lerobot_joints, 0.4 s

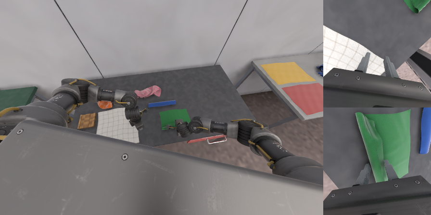R joints 46 16 -102 90 -29 -57 21, 426 -41 826, 41 15 -90, 84 32 44, 40. L joints 55 35 -99 108 -70 -36 111, 349 227 881, 0 0 -100, -74 -67 0, 40. Torso joints 943. Base. Head 12 60. Camera 115 14 1622, 49 10 -87, 21 -98 0
{"right_j1.pos": 45.6, "right_j2.pos": 16.2, "right_j3.pos": -102.2, "right_j4.pos": 89.6, "right_j5.pos": -29.0, "right_j6.pos": -57.1, "right_j7.pos": 20.9, "right_grip.pos": 37, "left_j1.pos": 55.1, "left_j2.pos": 35.2, "left_j3.pos": -99.2, "left_j4.pos": 108.4, "left_j5.pos": -69.6, "left_j6.pos": -36.1, "left_j7.pos": 111.2, "left_grip.pos": 36, "t1.pos": 943.1, "forward.pos": 0.0, "left.pos": 0.0, "turn_left.pos": 0.0, "pan.pos": 12.0, "tilt.pos": 60.0}

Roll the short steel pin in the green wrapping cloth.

{"right_j1.pos": 45.6, "right_j2.pos": 16.1, "right_j3.pos": -102.3, "right_j4.pos": 89.2, "right_j5.pos": -28.6, "right_j6.pos": -56.8, "right_j7.pos": 20.7, "right_grip.pos": 31, "left_j1.pos": 55.1, "left_j2.pos": 35.2, "left_j3.pos": -99.2, "left_j4.pos": 108.3, "left_j5.pos": -69.6, "left_j6.pos": -36.0, "left_j7.pos": 111.1, "left_grip.pos": 36, "t1.pos": 943.1, "forward.pos": 0.0, "left.pos": 0.0, "turn_left.pos": 0.0, "pan.pos": 12.0, "tilt.pos": 60.0}
